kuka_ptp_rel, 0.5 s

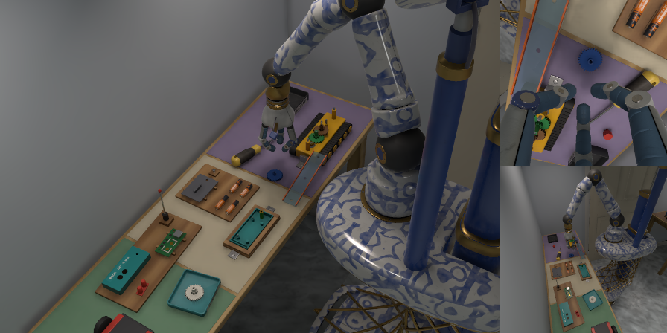R joints 36 29 29 123 -25 34 17, 430 -70 869, 0 0 -100, 100 -10 0, 21, tips 0 -19 146, 17 9 146, -16 9 146. Torso joints 530. Base. Camera -288 1042 2102, 42 -57 -70, -84 -55 -6

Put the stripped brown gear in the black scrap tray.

PTP_REL {A1 16.65, A2 -0.08, A3 -0.32, A4 -2.58, A5 2.19, A6 2.28, A7 -20.76}
GRIP(21.6)
